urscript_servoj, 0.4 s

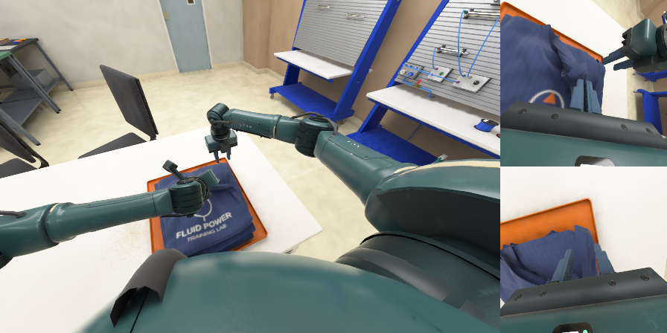R joints 72 20 -78 59 -111 79 38, 608 -149 102, 12 2 -99, 0 -100 -2, 38. L joints 73 16 -101 107 -161 73 115, 491 -45 143, 73 -23 -65, 1 -94 34, 4. Torso joints 402. Base. Camera 102 -34 580, 62 -30 -72, -43 -90 0
servoj([1.2522, 0.3563, -1.3653, 1.0265, -1.9317, 1.3833, 0.6592]) # right
rq_move(167) # right
servoj([1.2787, 0.2835, -1.7620, 1.8602, -2.8086, 1.2799, 2.0154]) # left
rq_move(246) # left
set_torso([0.402])
set_base([0.000, 0.000, 0.0000])

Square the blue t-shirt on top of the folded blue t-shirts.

servoj([1.2512, 0.3359, -1.3759, 1.0113, -1.9464, 1.3806, 0.6697]) # right
servoj([1.2785, 0.2840, -1.7619, 1.8605, -2.8090, 1.2789, 2.0157]) # left
rq_move(252) # left
